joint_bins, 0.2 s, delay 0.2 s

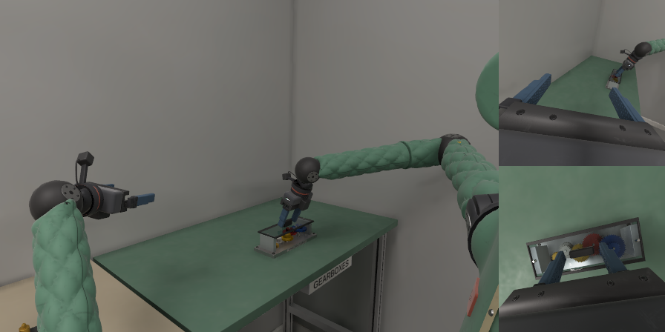R joints -10 99 8 124 77 -71 -121, 633 -550 87, 36 -12 -92, -33 -94 -1, 64. L joints 57 13 -25 90 94 -69 138, 880 -59 284, 10 -98 -16, -99 -8 -12, 110. Torso joints 564. Base. Camera 272 560 502, 41 -89 -18, -91 -42 -1

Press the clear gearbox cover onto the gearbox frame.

133 128 128 128 132 124 126 149 128 128 128 128 128 128 128 255 128 128 128 128
